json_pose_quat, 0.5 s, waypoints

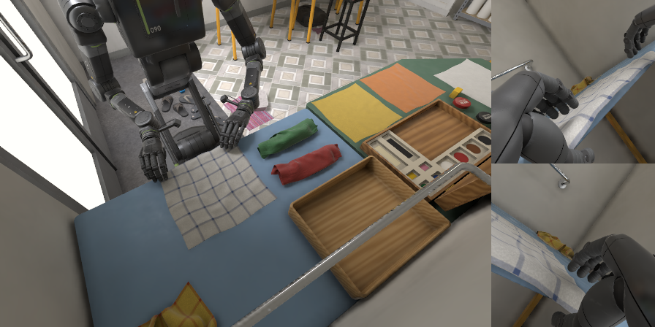R 443 -230 -2, 75 -15 -64, 63 -13 76, 54, tips 15 13 124, 21 81 126, 4 81 125, -13 81 122, -27 84 109. L 438 11 -2, 48 -60 -64, -40 50 -77, 53, tips 15 -13 125, 21 -81 126, 4 -81 125, -13 -82 121, -28 -84 109. Base. Camera 950 -205 663, -50 28 -82, 52 85 -2
{"right": {"position": [0.443, -0.230, -0.002], "rotation": [0.327, 0.703, 0.573, 0.267], "gripper": 0.054, "thumb": [0.015, 0.013, 0.124], "index": [0.021, 0.081, 0.126], "middle": [0.004, 0.081, 0.125], "ring": [-0.013, 0.081, 0.122], "little": [-0.027, 0.084, 0.109]}, "left": {"position": [0.438, 0.011, -0.002], "rotation": [0.140, -0.299, 0.856, -0.398], "gripper": 0.053, "thumb": [0.015, -0.013, 0.125], "index": [0.021, -0.081, 0.126], "middle": [0.004, -0.081, 0.125], "ring": [-0.013, -0.082, 0.121], "little": [-0.028, -0.084, 0.109]}, "base": [0.000, 0.000, 0.000]}

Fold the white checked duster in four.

{"right": {"position": [0.452, -0.231, 0.016], "gripper": 0.053, "ring": [-0.013, 0.082, 0.122]}, "left": {"position": [0.445, 0.007, 0.015], "gripper": 0.054, "thumb": [0.015, -0.012, 0.125]}}
